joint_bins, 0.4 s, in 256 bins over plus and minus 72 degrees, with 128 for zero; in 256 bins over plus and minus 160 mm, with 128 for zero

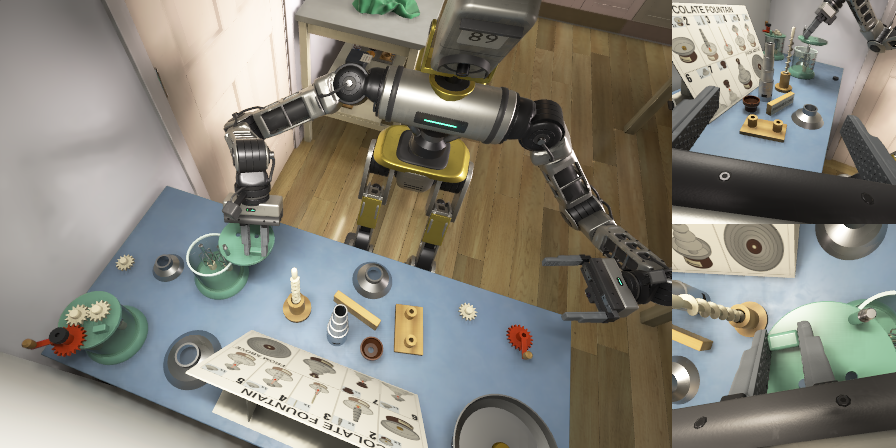R joints 41 57 -16 115 -115 98 21, 476 -318 210, 49 11 -86, 21 -98 -1, 25. L joints 5 43 25 98 -53 90 -66, 393 307 235, 27 -96 -7, -96 -26 -8, 110. Torso joints 383. Base. Camera 791 -78 926, -51 -11 -85, -27 96 4

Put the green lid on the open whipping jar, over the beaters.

127 128 131 124 128 127 123 2 128 128 128 128 128 128 128 255 128 128 128 128
